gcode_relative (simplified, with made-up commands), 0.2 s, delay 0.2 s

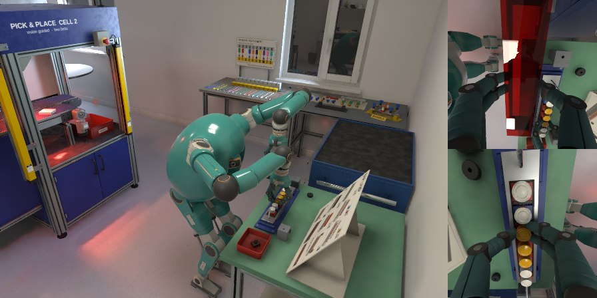R 440 -154 61, 1 1 -100, -100 -2 -1, 14, tips 0 -16 145, 12 14 145, -12 17 145. L 342 48 134, 1 0 -100, 100 1 1, 40, tips 0 29 145, 12 -28 146, -12 -28 146. Base. Camera 773 -1203 874, -45 77 -46, 86 51 1

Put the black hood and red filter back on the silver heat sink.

T1 G91 G1 X0.3 Y0.0 Z4.3 A0.2 B-0.1 C0.0 S0.0
T2 G91 G1 X0.0 Y0.0 Z0.0 A0.0 B0.0 C0.0 S25.2
